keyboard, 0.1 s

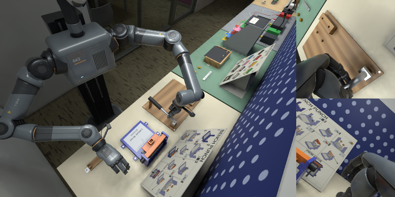R -89 742 154, 38 87 -33, 65 -50 -57, 34, tips 17 21 124, 26 72 125, 6 72 124, -13 40 67. L 166 793 458, -50 83 -22, -48 -49 -73, 10, tips 16 -33 123, 25 -59 125, 6 -59 125, -13 -40 62. Base. Camera 874, 3 80 59, 100 -4 0

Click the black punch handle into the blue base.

R> x1 L> a2 r15 s2 x10 ring 0 0 -1
